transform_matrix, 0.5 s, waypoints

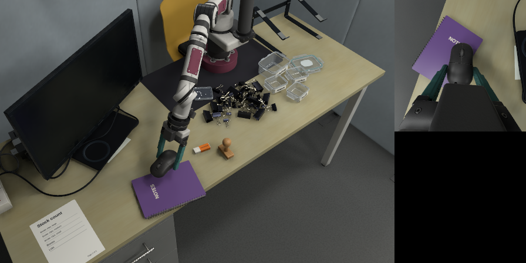R 512 368 75, 38 9 -92, 25 -97 1, 62. Camera 840 975 1037, -38 -52 -77, -80 60 0
matrix: 0.888 0.251 0.384 0.512 0.235 -0.968 0.090 0.368 0.395 0.010 -0.919 0.075; gripper: 0.062

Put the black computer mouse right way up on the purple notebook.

matrix: 0.841 0.391 0.373 0.526 0.357 -0.920 0.160 0.404 0.406 -0.001 -0.914 0.045; gripper: 0.057
